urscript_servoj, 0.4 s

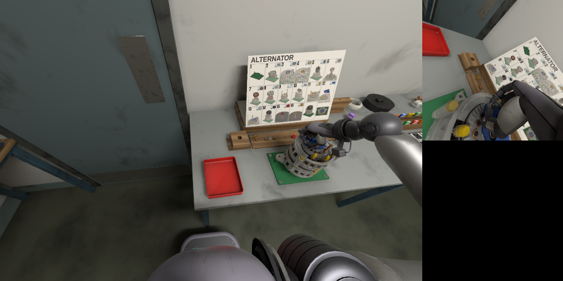R joints 109 106 79 115 -84 -63 -13, 399 -376 164, -1 -1 -100, 93 36 -2, 3, tips 14 27 90, 16 49 91, 6 37 57, -8 34 51. Torso joints 810. Base. Head -6 54. Camera 122 -9 613, 58 -6 -81, -10 -100 0
servoj([1.8968, 1.8473, 1.3749, 1.9987, -1.4719, -1.0992, -0.2343])
rq_move(245)
set_thumb([0.014, 0.027, 0.090])
set_index([0.016, 0.049, 0.091])
set_middle([0.006, 0.037, 0.057])
set_ring([-0.008, 0.034, 0.051])
set_torso([0.810])
set_base([0.000, 0.000, 0.0000])
set_head([-0.0976, 0.9489])

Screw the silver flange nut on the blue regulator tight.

servoj([1.8528, 1.8750, 1.4081, 2.1766, -1.8662, -1.1236, 0.4717])
rq_move(255)
set_thumb([0.014, 0.029, 0.089])
set_index([0.016, 0.048, 0.091])
set_middle([0.006, 0.037, 0.056])
set_base([0.000, 0.000, -0.0001])
